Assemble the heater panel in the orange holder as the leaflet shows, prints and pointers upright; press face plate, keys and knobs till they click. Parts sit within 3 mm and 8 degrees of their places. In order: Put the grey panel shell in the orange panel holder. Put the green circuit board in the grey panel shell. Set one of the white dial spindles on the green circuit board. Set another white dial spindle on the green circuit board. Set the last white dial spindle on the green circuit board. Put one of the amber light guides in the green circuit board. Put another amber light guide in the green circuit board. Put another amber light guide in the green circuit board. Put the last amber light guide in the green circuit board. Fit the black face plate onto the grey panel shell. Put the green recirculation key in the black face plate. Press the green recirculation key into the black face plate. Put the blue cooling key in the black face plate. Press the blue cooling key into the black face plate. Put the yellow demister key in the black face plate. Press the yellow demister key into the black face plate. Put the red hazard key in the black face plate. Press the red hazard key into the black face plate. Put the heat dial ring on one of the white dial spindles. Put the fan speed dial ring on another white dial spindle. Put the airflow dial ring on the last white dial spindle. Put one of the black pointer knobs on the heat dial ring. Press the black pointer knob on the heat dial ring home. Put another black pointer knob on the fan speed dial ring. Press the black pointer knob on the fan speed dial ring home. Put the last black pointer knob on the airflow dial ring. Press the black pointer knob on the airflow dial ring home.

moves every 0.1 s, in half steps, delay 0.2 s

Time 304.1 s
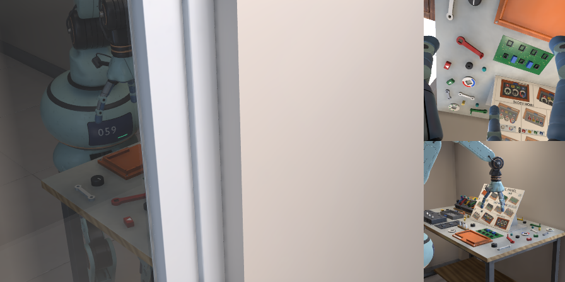C526 R442671657500600501588500548142t500418647i571541647m429541647e418564728

hold
R508502506500502500500
R521502515500506500500
R547508530500514500500
R572516547500520500500
R590522557500524500500
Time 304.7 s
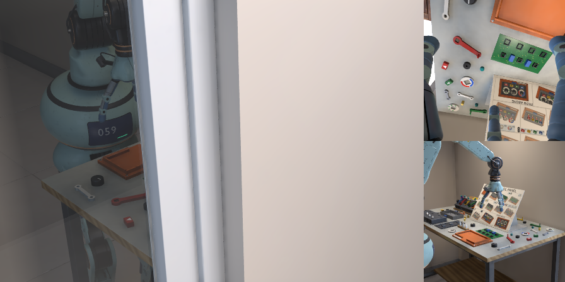C526 R445672659500600501590500545142t500418647i571541647m429541647e419564728

R600524564500528498500
R602524566500530498500
R602524568500530498500
R604526568502528498500
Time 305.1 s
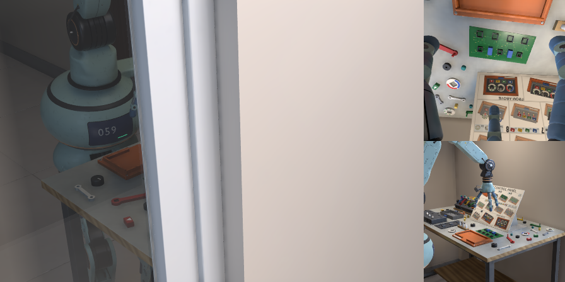C526 R465677672499600500596501527142t500418647i571541647m429541647e423564731

R602526568502528498500
R604526568500530498500
R604524566500530498500
R602524566502528496500
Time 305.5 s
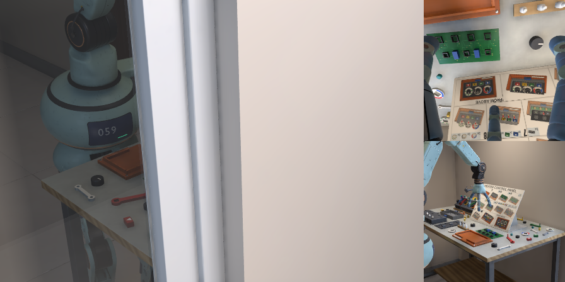C526 R487682688499600500600501504142t500418647i571541647m429541647e432566732

R604524568502528496500
R604524568500530498500
R604524568500530498500
R604524568502528498500
